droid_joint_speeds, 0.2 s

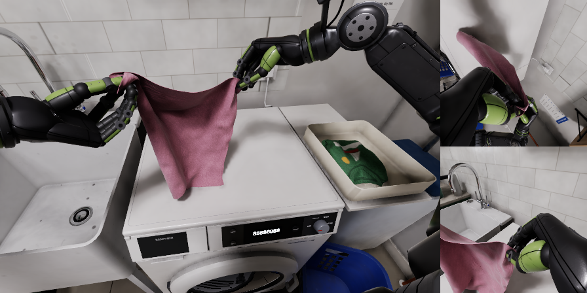R joints 89 68 -57 107 106 -59 40, 477 -197 1139, 2 67 -75, 96 19 19, 0, tips 15 44 122, 21 55 125, 4 54 124, -12 51 122, -28 53 109. L joints 118 60 -93 131 88 -28 -162, 424 32 1186, 40 -86 30, -28 20 94, 0, tips 11 -40 125, 21 -49 125, 4 -51 127, -13 -47 122, -28 -49 110. Torso joints 342. Base. Head -18 42. Camera 101 -26 1318, 71 -23 -67, -31 -95 0

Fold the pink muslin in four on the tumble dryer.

[0.01, -0.01, 0.00, -0.01, 0.00, -0.01, 0.00, 1.00, 0.000, 0.000, 0.000, 0.000, 0.000, 0.000, 0.000, 0.000, 0.000, 0.000, 0.000, 0.000, 0.000, 0.000, 0.000, 0.41, -0.04, -0.42, -0.09, -0.44, 0.10, -0.23, 1.00, 0.000, 0.000, 0.000, 0.000, 0.000, 0.000, 0.000, 0.000, 0.000, 0.000, 0.000, 0.000, 0.000, 0.000, 0.000, -0.004, 0.000, 0.000, 0.00, 0.00, 0.00]
